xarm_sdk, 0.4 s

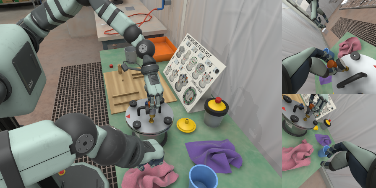R 469 -313 259, 0 0 -100, 91 42 0, 22, tips 13 22 105, 20 56 105, 5 56 105, -8 34 56. L 527 -69 244, 0 -1 -100, -19 98 -1, 18, tips 12 -21 104, 20 -52 106, 4 -52 105, -8 -36 47. Camera 427 -577 719, 9 77 -63, 99 -14 -3
right.set_servo_cartesian([469.2, -312.9, 258.9, -180.0, -0.1, 115.0])
right.set_gripper_position(231)
right.move_thumb(12.6, 21.9, 104.7)
right.move_index(19.6, 56.4, 105.2)
right.move_middle(5.3, 56.4, 105.4)
right.move_ring(-8.5, 33.7, 55.6)
left.set_servo_cartesian([527.1, -68.5, 244.1, -179.6, -0.1, -169.1])
left.set_gripper_position(193)
left.move_thumb(12.1, -21.4, 104.3)
left.move_index(20.3, -52.1, 105.8)
left.move_middle(4.3, -52.4, 104.9)
left.move_ring(-8.3, -35.6, 47.4)

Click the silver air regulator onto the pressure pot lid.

right.set_servo_cartesian([469.1, -313.3, 258.9, -180.0, -0.1, 115.0])
right.set_gripper_position(234)
right.move_thumb(12.7, 21.5, 104.8)
right.move_middle(5.3, 55.8, 105.4)
right.move_ring(-8.6, 33.7, 55.8)
left.set_servo_cartesian([526.3, -66.2, 244.3, -179.6, -0.1, -169.1])
left.set_gripper_position(37)
left.move_thumb(14.3, -40.0, 98.5)
left.move_index(18.6, -41.9, 102.3)
left.move_middle(4.7, -45.3, 101.8)
left.move_ring(-8.2, -35.3, 47.6)
